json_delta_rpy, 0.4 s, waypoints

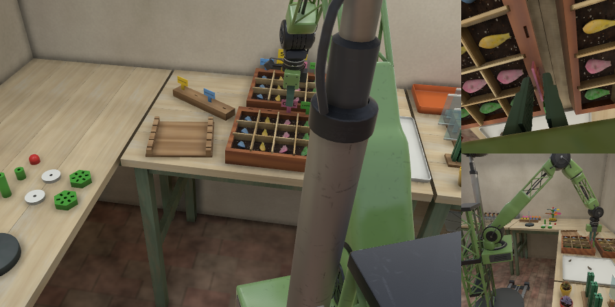R 831 -115 79, 0 0 -100, 92 -40 0, 16. Base. Camera -363 368 831, 78 -19 -60, -23 -97 1

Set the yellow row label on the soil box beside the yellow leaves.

{"arm": {"position": {"x": 43.1, "y": 50.0, "z": 31.0}, "rotation": {"roll": -0.4, "pitch": 0.4, "yaw": -5.0}}, "base": {"forward": 0.1, "left": 0.0, "turn_left": 0.0}}
